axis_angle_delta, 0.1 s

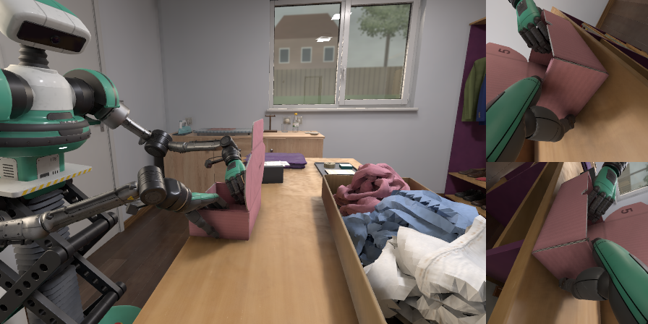R 558 -90 816, 49 6 -87, 14 98 15, 5, tips 15 46 124, 21 65 124, 4 68 124, -12 70 122, -27 73 109. L 596 159 817, 47 -16 -87, 9 99 -13, 5, tips 17 -48 121, 21 -67 124, 4 -68 124, -12 -69 122, -28 -89 109. Base. Camera 709 -684 1131, -13 97 -21, 99 13 -1

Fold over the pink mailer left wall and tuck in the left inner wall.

right position: 0.0 0.2 -0.7; rotation: 0.05 -0.93 -0.37 1.2; gripper: 0.0; thumb: 0.3 2.2 -1.0; index: 0.0 -0.4 -0.1; middle: 0.0 -0.2 -0.1; ring: 0.0 -0.3 -0.1; little: 0.0 -0.3 0.0
left position: 0.6 0.4 -0.8; rotation: 0.27 -0.32 -0.90 1.1; gripper: 0.0; thumb: -0.1 -1.3 -0.6; index: 0.0 0.7 -0.1; middle: 0.0 0.2 -0.1; ring: 0.0 0.3 -0.1; little: 0.0 0.0 0.0
base: 0.0 0.0 0.0
